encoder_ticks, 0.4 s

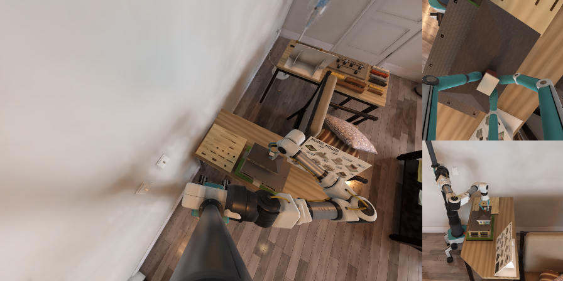R joints 51 83 -64 135 78 -84 71, 387 -366 233, 0 2 -100, 94 -33 0, 28, tips 0 -29 198, 13 10 196, -12 9 196. Torso joints 509. Base. Camera 29 0 1212, 35 8 -93, 20 -98 -1
2632,2992,1323,3585,2939,1095,2853,28,0,-29,198,13,10,196,-12,9,196,509,0,0,2048

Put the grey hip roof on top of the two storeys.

2632,2993,1323,3586,2938,1095,2853,50,0,-32,200,26,15,199,-26,16,199,509,0,0,2048
